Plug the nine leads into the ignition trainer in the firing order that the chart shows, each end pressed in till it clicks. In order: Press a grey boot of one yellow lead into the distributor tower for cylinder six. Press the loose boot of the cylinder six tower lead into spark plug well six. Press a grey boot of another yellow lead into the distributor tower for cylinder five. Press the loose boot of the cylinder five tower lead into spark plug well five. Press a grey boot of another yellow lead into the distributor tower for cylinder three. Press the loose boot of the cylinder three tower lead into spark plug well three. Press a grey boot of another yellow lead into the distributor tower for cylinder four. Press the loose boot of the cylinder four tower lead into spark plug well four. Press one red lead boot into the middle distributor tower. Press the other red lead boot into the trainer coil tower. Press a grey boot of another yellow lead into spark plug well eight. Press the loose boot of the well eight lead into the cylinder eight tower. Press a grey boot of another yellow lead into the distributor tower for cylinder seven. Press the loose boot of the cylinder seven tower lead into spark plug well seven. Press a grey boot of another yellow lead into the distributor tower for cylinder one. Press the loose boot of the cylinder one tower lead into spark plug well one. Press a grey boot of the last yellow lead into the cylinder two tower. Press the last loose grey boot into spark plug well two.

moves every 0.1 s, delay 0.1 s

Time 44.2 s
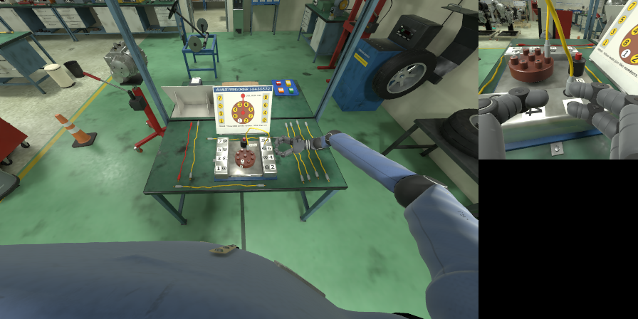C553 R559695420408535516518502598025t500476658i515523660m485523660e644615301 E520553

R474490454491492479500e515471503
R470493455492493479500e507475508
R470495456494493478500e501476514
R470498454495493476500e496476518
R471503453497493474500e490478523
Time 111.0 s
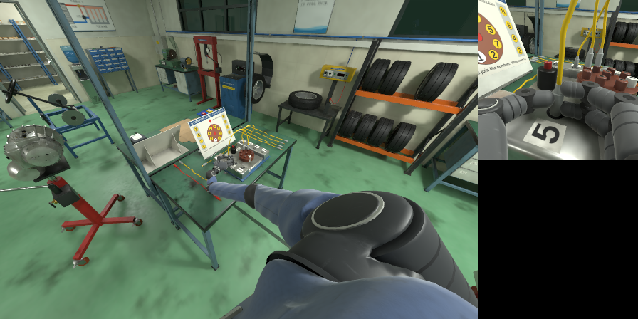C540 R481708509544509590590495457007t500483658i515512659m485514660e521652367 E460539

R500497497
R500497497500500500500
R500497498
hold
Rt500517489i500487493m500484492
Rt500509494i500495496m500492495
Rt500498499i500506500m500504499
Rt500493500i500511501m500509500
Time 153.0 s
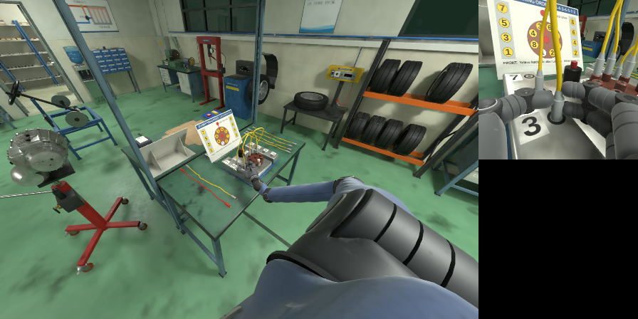C540 R512706484467512594594495533009t500483657i515513659m485516660e617631357 E460539

Rt500492502m500507500
Rt500497500i500503500m500503500
hold
R501498498m500499500
R504496490t500501500
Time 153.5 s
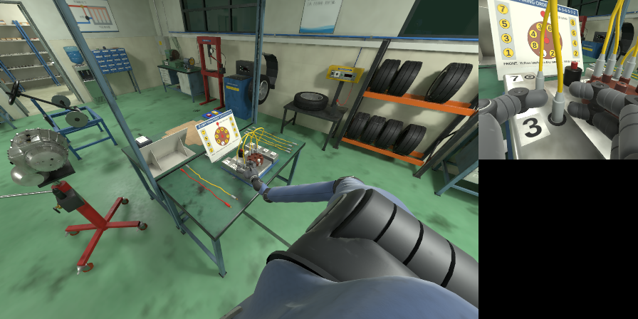C540 R512706484467512594594496533026t500475659i515523660m485524660e617631358 E460539

R507494480
R510491469e516488495
R512487462e520483495
R512476464e522477497
R511466468
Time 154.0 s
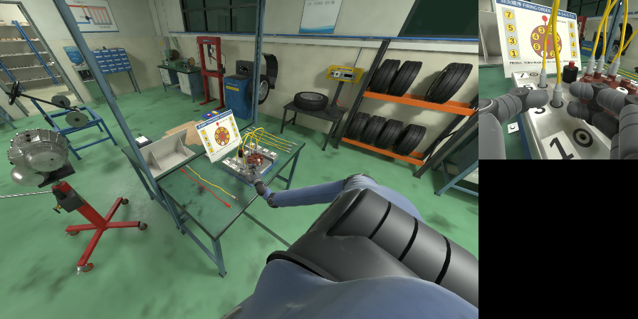C540 R517702470467512594594496533025t500476659i515523660m485523660e624626356 E460539

R509459474
R507456477
R506453480
R505452483
R503451489e512460509
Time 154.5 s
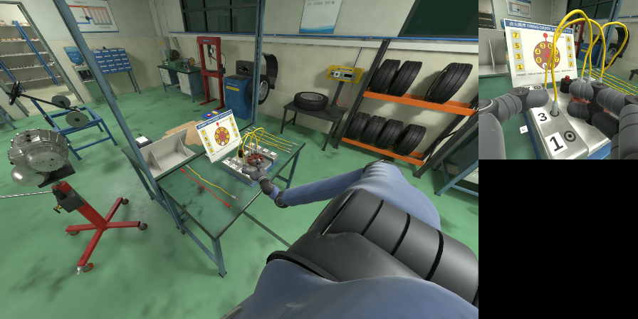C540 R521677457467512594594496533025t500476659i515523660m485523660e638604357 E460539

R501450495
R499454498
R499461498
R500467499
R500475499
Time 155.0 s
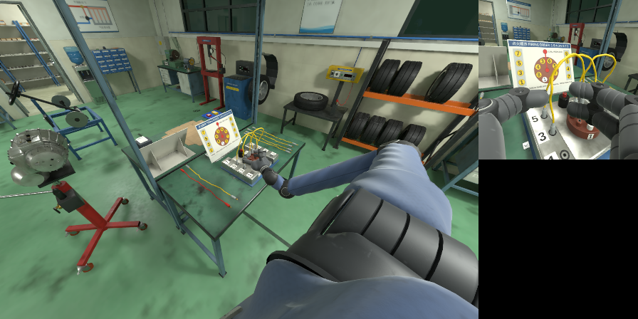C540 R522655456468512594594496533025t500476659i515523660m485523660e642585360 E460539

R500486498
hold
hold
hold
hold
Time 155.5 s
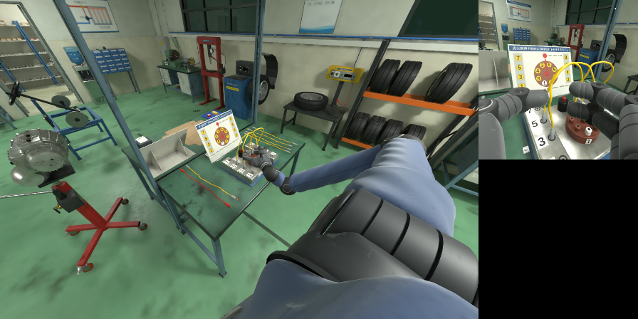C540 R522652456467512594594496533025t500476659i515523660m485523660e642583361 E460539

hold
R500498498
hold
R500498498
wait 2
B500499500
B501497500
B504494499
B506490499
B507486499
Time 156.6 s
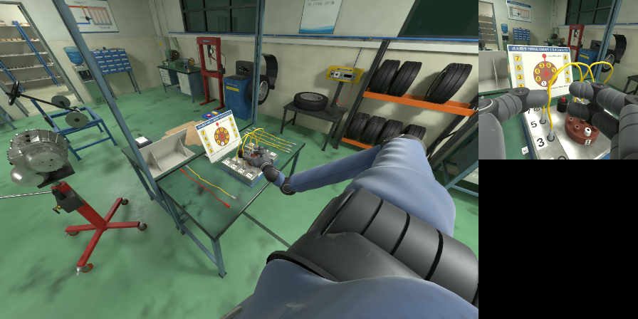C540 R522652456467511594594495533025t500476659i515523660m485523660e643583362 E460539

B508483498
B510480498
B512477498
B514474497
B515471497
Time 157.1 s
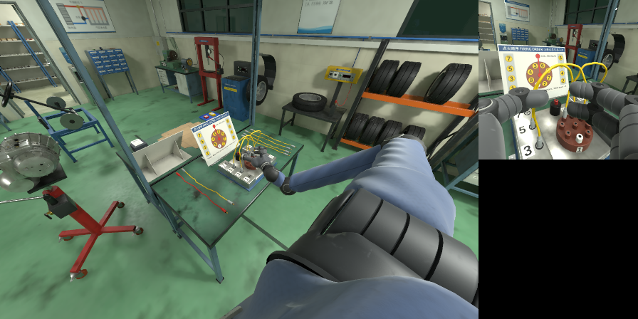C540 R522652456467511594594496533025t500476659i515523660m485523660e643583363 E460539

B517468497
B518466497
B519464496
B520462496
B520460496
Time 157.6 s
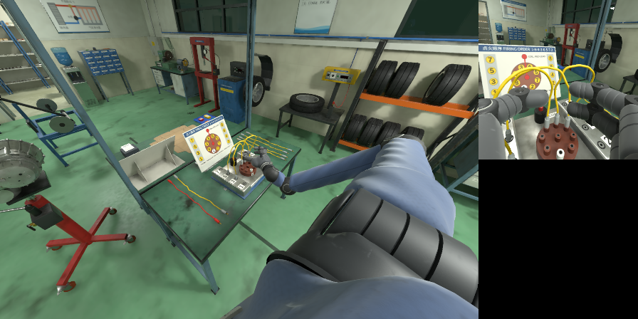C540 R522652456467512594594496533025t500476659i515523660m485523660e644583363 E460539

B521459496
B522458496
B523457496
B523456496
B523456495
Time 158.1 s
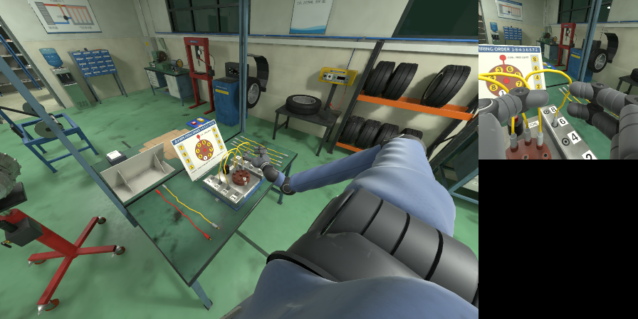C540 R522652456467512594594496533025t500476659i515523660m485523660e642583361 E460539

B522456495
B522456496
B523457496
B522459496
B521460496
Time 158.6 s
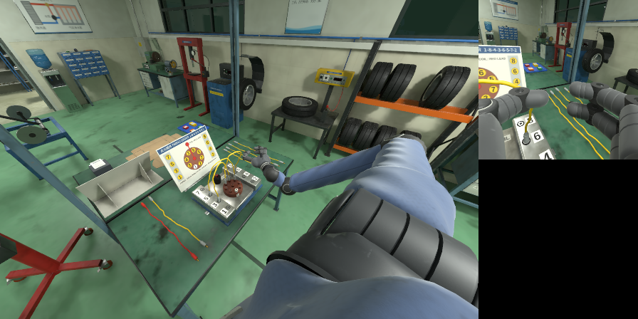C540 R522652456467512594594496533025t500476659i515523660m485523660e642583361 E460539

B520461496
B519463496
B518465497
B517466497
B516469497
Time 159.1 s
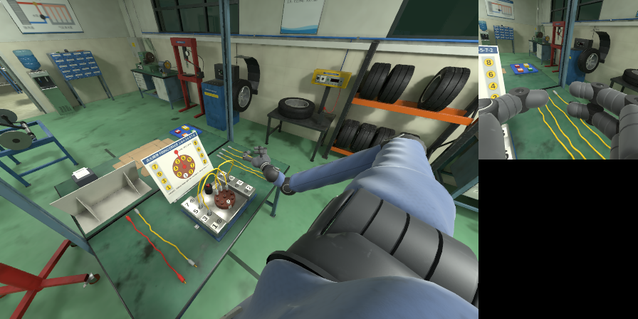C540 R522652455467512594594496533025t500476659i515523660m485523660e642583361 E460539

B515472497
B514475497
B512478498
B510481498
B508484498
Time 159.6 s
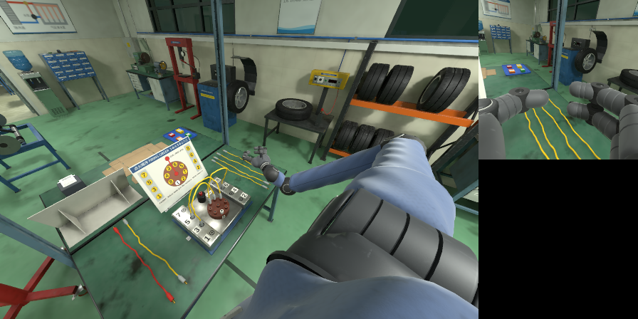C540 R522652455467512594594496533025t500476659i515523660m485523660e642583360 E460539

B506487499
B505491500
B503495500
hold
hold
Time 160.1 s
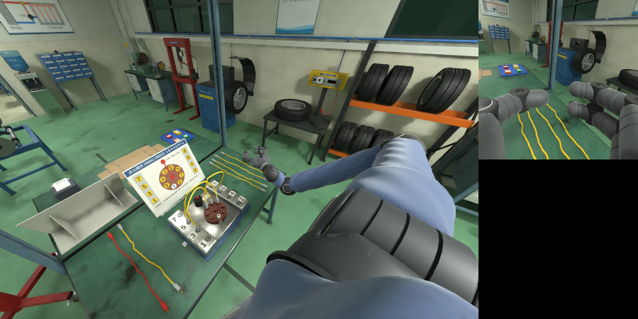C540 R521652455467512594594496533025t500476659i515523660m485523660e642583360 E460539

hold
hold
hold
R501501499498491496500
R503504499496482492500
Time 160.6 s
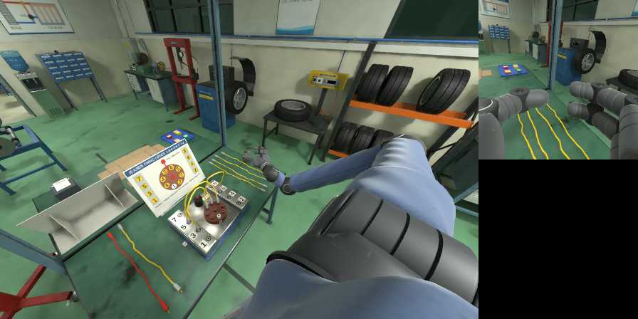C540 R522652456467511594594496533025t500476659i515523660m485523660e642583361 E460539

R506513498493478490500
R507527496489477487500
R511537499486476483500
R515541504485476481500
R519539508484479480500
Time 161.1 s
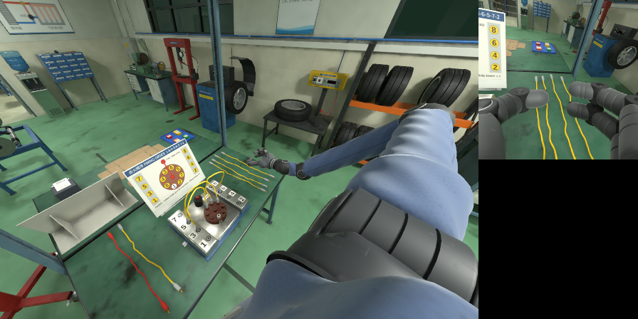C540 R524664456440534573573486567025t500476659i515523660m485523660e645554363 E460539

R522535511485483479500
R523530512486488479500
R522526511486494479500
R520523510487500480500
R519522509488503480500
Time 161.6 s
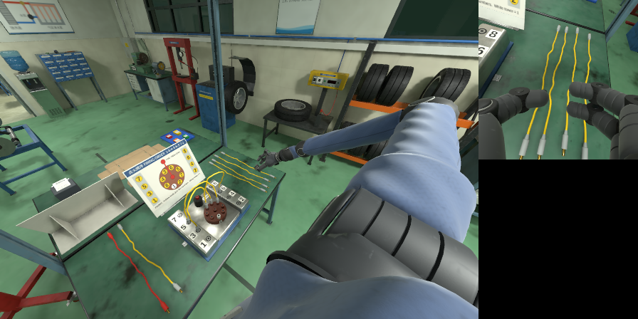C540 R535685461443570543547485587025t500476659i515523660m485523660e644553363 E460539

R518522507488504480500
R518521505489505480500
R517522504489505481500
R514523504489506481500
R510524503489507481500
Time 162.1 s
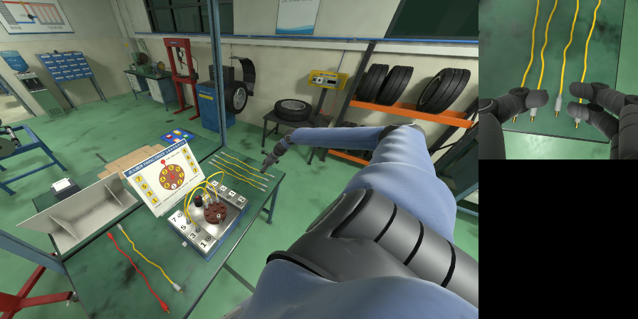C540 R548700465476594526550489586025t500476659i515523660m485523660e635583367 E460539

R507525503490508481500
R504529503491508482500
R500535502491508483500
R498533501494506488500
R498525500
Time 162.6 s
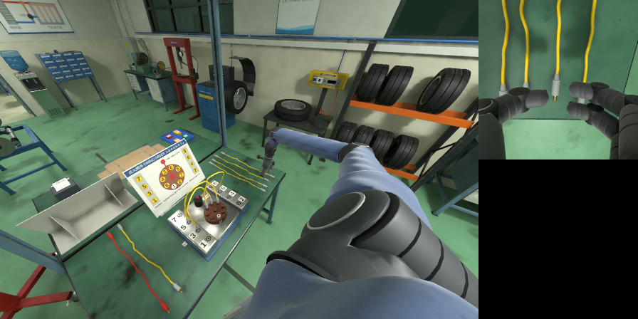C540 R552718466506599509558489581025t500476659i515523660m485523660e612606377 E460539

R501513499500500497500
R501504498
hold
R499498499
hold
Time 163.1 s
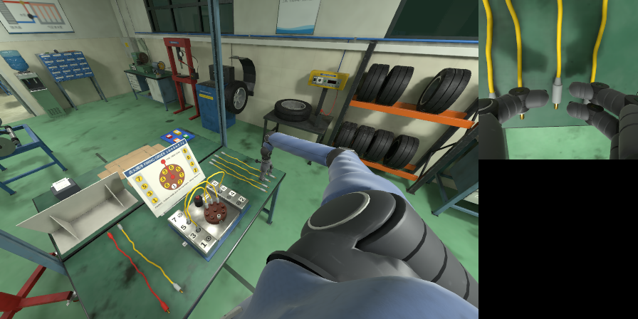C540 R553723466510599508558488581025t500476659i515523660m485523660e610608378 E460539

hold
hold
R500498500
hold
hold
